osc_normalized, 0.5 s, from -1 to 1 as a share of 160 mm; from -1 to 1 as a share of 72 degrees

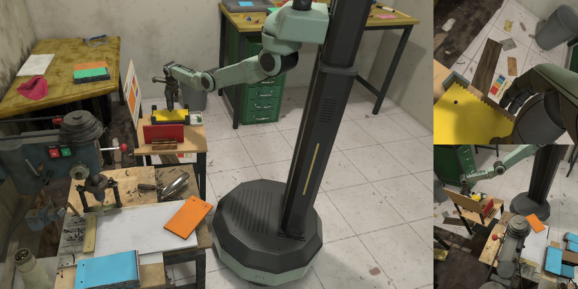R 671 -395 548, -13 37 -92, 31 -87 -39, 50, tips 19 22 149, 30 91 150, 9 91 150, -13 48 79. Base. Camera 60 1142 1561, 16 -77 -62, -97 -23 3

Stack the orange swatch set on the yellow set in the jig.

[-0.006, 0.004, 0.273, 0.000, 0.000, 0.000, 0.13, 0.000, 0.000, 0.000, 0.000, 0.000, 0.000, 0.000, 0.000, 0.000, 0.000, 0.000, 0.000, 0.000, 0.000, 0.000]
